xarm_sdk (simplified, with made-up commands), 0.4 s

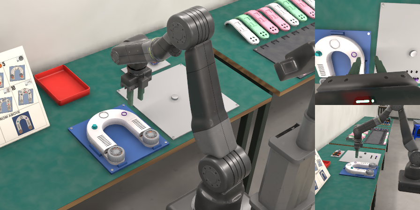R 542 -27 82, 0 0 -100, 13 -99 0, 40. Base. Camera -643 893 1259, 59 -51 -62, -62 -78 6
arm.set_servo_cartesian([541.6, -26.7, 82.0, -179.9, -0.2, 7.5])
arm.set_gripper_position(309)
base.move(0.0, 0.0, 0.0)

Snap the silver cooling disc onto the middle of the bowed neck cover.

arm.set_servo_cartesian([543.3, -138.9, 80.2, -179.9, -0.4, -8.3])
base.move(0.0, 0.1, 0.0)
